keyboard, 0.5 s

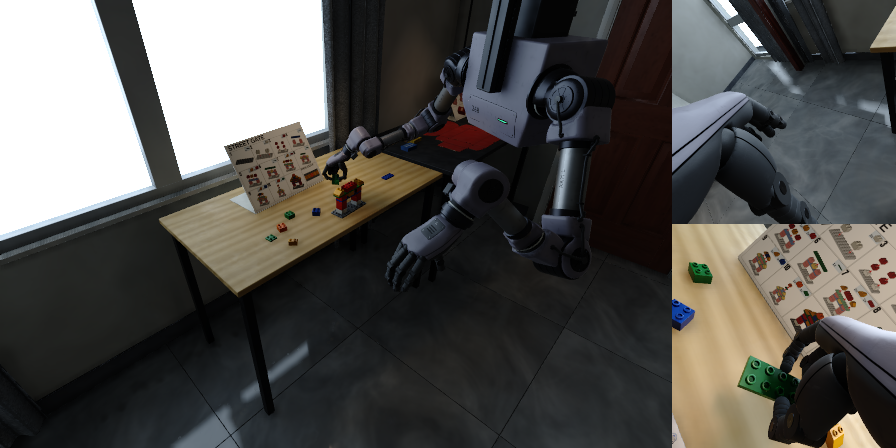R -14 706 1421, 0 100 0, -98 0 20, 14, tips 13 26 109, 23 65 109, 5 44 65, -12 41 58, -27 39 53. L 163 501 572, 0 100 0, 96 0 28, 96, tips 15 12 123, 26 -105 124, 5 -106 125, -16 -106 122, -40 -102 103. Base. Camera 789, -1 55 83, 100 1 0

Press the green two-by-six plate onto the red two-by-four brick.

R> d40 r55 s75 e28 x14 thumb 1 1 -1 middle 0 1 -2 ring 0 1 -1 little 0 2 -2
